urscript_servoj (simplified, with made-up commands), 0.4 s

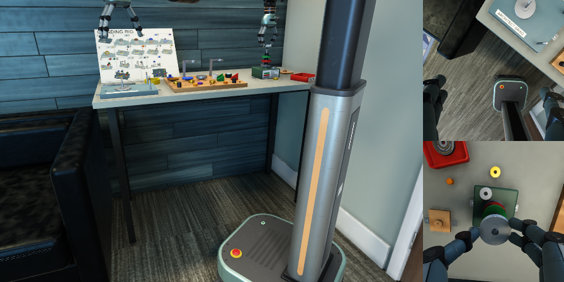R joints 5 54 76 -126 87 103, 421 -583 1034, 0 0 -100, 41 91 0, 38, tips 0 -27 145, 12 29 147, -12 28 147. L joints 31 0 84 0 -115 90, 563 239 1105, 0 0 -100, 0 -100 0, 126, tips 0 75 145, 12 -74 147, -12 -74 147. Torso joints 941. Base. Camera -300 840 1124, 57 -72 -39, -79 -62 -1
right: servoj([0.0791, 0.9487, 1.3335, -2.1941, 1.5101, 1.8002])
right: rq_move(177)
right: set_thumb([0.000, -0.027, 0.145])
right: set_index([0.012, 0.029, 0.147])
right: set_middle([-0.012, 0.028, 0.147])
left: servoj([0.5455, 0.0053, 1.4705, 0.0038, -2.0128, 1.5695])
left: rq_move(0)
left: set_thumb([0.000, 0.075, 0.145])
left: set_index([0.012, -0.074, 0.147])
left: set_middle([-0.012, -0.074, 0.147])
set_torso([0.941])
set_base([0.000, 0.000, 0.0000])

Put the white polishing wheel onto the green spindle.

right: servoj([0.0970, 0.8985, 1.2786, -2.2438, 1.4844, 1.7648])
right: rq_move(207)
right: set_thumb([0.000, -0.018, 0.143])
right: set_index([0.012, 0.021, 0.145])
right: set_middle([-0.012, 0.021, 0.145])
set_base([0.000, 0.000, -0.0001])
